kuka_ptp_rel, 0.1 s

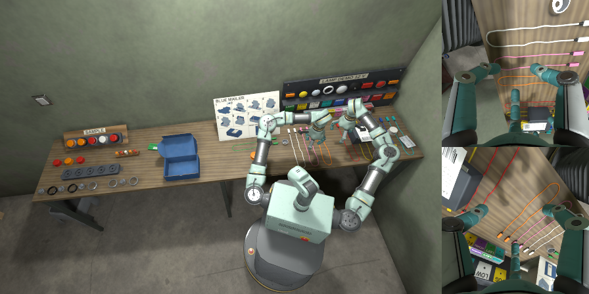R joints 109 23 -93 65 -120 125 55, 595 -168 1001, 0 1 -100, -56 83 1, 102, tips 0 -59 147, 51 29 147, -51 29 147. L joints 116 9 -97 83 -100 110 87, 484 -16 998, 0 1 -100, 65 76 0, 59, tips 0 37 147, 32 -19 146, -32 -19 147. Torso joints 245. Base. Camera -415 109 2238, 49 26 -83, 33 -94 -10

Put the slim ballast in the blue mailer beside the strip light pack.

R: PTP_REL {A1 0.01, A2 0.07, A3 0.03, A4 0.12, A5 0.00, A6 0.00, A7 0.06}
R: GRIP(101.8)
L: PTP_REL {A1 0.02, A2 -0.02, A3 0.02, A4 0.05, A5 0.00, A6 0.01, A7 0.06}
L: GRIP(58.5)
SET_base({forward 13.5, left -25.4, turn_left -1.10})
